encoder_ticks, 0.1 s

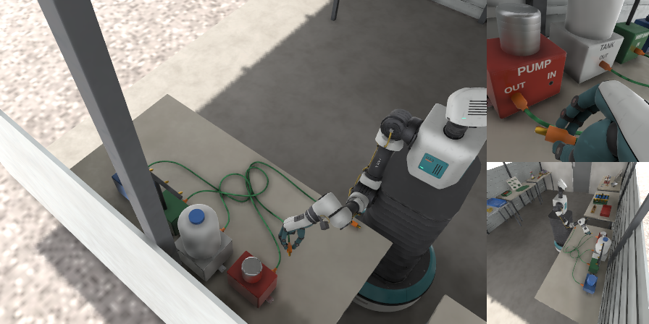R joints 25 -2 109 -25 -82 60, 568 -284 91, 46 15 -88, 51 -85 12, 12, tips 16 31 124, 24 59 125, 6 58 125, -10 43 56, -22 42 51. Torso joints 274. Base. Camera 1204 24 1608, -45 -37 -81, -61 79 -2
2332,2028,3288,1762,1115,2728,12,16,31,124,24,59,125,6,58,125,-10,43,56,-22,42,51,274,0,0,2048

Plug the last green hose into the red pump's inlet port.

2375,2024,3189,1645,1103,2864,1,17,43,121,22,51,123,6,54,123,-10,43,56,-22,41,51,274,0,0,2048
